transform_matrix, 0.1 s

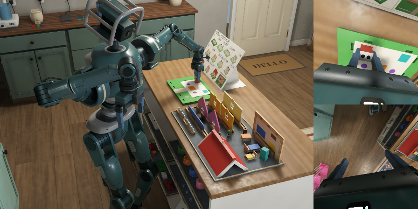R 365 -321 459, 0 0 -100, 0 100 0, 110. L 76 762 50, 0 0 -100, 79 -61 -1, 33. Base. Camera 1073 -1164 1213, -48 69 -54, 83 56 -2
right matrix: -1.000 0.000 0.000 0.365 0.000 1.000 0.002 -0.321 0.000 0.002 -1.000 0.459; gripper: 0.110
left matrix: 0.613 0.790 -0.003 0.076 0.790 -0.613 0.004 0.762 0.001 -0.005 -1.000 0.050; gripper: 0.033
base: 0.000 0.000 0.000

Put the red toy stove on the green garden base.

right matrix: -1.000 0.001 0.000 0.365 0.001 1.000 0.002 -0.321 0.000 0.002 -1.000 0.459
left matrix: 0.613 0.790 -0.004 0.076 0.790 -0.613 0.005 0.762 0.002 -0.006 -1.000 0.043; gripper: 0.000
